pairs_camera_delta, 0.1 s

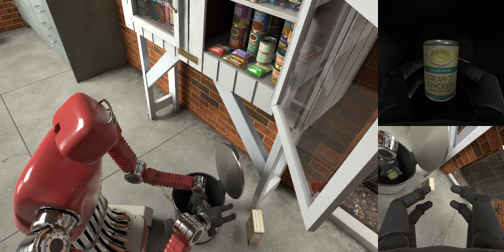R 136 332 930, 58 7 81, 77 -36 -52, 38, tips 18 -27 146, 18 27 146, -18 27 146, -18 -27 146. L 56 470 1402, 2 71 70, -78 45 -43, 58, tips 19 36 146, 18 -38 146, -18 -38 146, -18 37 146. Camera 1522, 1 -71 -71

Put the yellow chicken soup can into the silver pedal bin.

R: position x=+0 y=+0 z=+0 thumb thumb_x=+0 thumb_y=+0 thumb_z=+0 index index_x=+0 index_y=+0 index_z=+0 middle middle_x=+0 middle_y=+0 middle_z=+0 ring ring_x=+0 ring_y=+0 ring_z=+0 | L: position x=-1 y=+1 z=+1 grip=-15 thumb thumb_x=+0 thumb_y=-33 thumb_z=-11 index index_x=+0 index_y=+48 index_z=-19 middle middle_x=+0 middle_y=+48 middle_z=-19 ring ring_x=+0 ring_y=-47 ring_z=-19
